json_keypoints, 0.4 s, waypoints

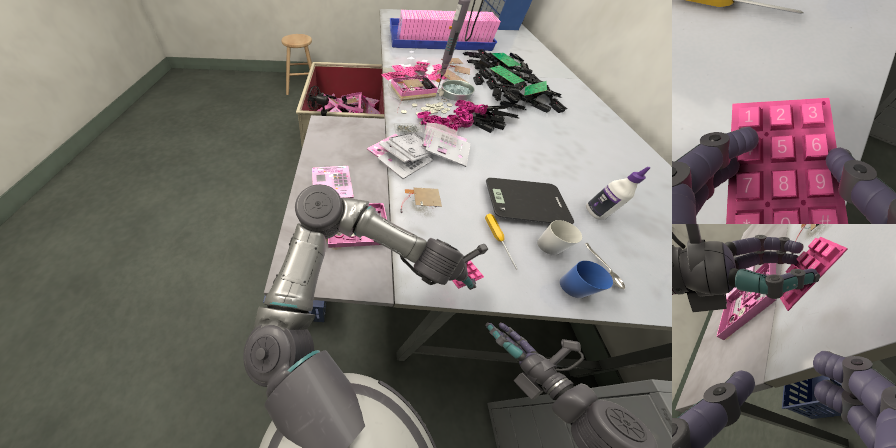R 340 -27 117, 29 89 -35, 64 -45 -62, 26, tips 0 -19 96, 8 19 96, -8 19 96. L 417 79 95, 66 -21 -72, -39 -91 -10, 35, tips 0 25 96, 8 -17 96, -8 -25 97. Camera 28 57 611, 39 47 -79, 77 -64 0
{"right": {"points": [305.7, -133.7, 159.0, 325.2, -16.2, 131.3, 354.8, -37.1, 102.5], "thumb": [0.0, -19.1, 96.2], "index": [7.6, 18.5, 96.3], "middle": [-7.6, 18.5, 96.3]}, "left": {"points": [337.8, 104.5, 180.8, 406.6, 54.2, 92.0, 428.3, 104.4, 97.4], "thumb": [0.0, 25.0, 96.2], "index": [7.6, -16.9, 96.5], "middle": [-7.6, -25.4, 97.2]}}

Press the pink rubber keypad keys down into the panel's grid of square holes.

{"right": {"points": [362.9, -144.6, 129.6, 366.8, -22.4, 128.3, 382.4, -32.2, 85.7], "thumb": [0.0, -19.0, 96.4], "index": [7.6, 18.0, 96.3], "middle": [-7.6, 18.0, 96.3]}, "left": {"points": [343.8, 150.7, 188.1, 393.8, 87.0, 97.3, 421.1, 115.1, 101.3], "thumb": [0.0, 20.9, 95.9], "index": [7.6, -16.5, 96.0], "middle": [-7.6, -18.6, 96.2]}}
